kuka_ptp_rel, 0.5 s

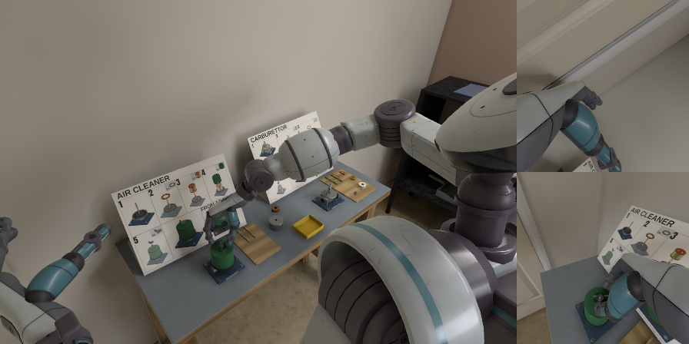R joints 103 8 -109 90 95 -31 28, 561 313 126, -35 16 -92, 52 85 -5, 17, tips 22 38 153, 22 96 155, 9 55 93. L joints -4 29 91 141 75 -65 83, 273 626 562, 95 -31 6, -30 -95 -11, 119, tips 21 13 152, 30 -130 154, 6 -130 154. Torso joints 538. Base. Camera -160 453 914, 76 -29 -58, -36 -93 -1

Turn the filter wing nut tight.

R: PTP_REL {A1 -13.40, A2 -0.29, A3 14.18, A4 -13.52, A5 22.01, A6 -14.74, A7 -31.50}
R: GRIP(11.0)
R: SET_thumb({thumb_x -0.8, thumb_y 5.4, thumb_z 0.5})
R: SET_index({index_x -0.1, index_y -8.9, index_z -0.1})
R: SET_middle({middle_x -1.0, middle_y 0.3, middle_z 0.3})
L: PTP_REL {A1 -0.06, A2 -0.16, A3 -0.04, A4 -0.05, A5 0.05, A6 -0.01, A7 -0.22}
SET_torso({t1 0.9})
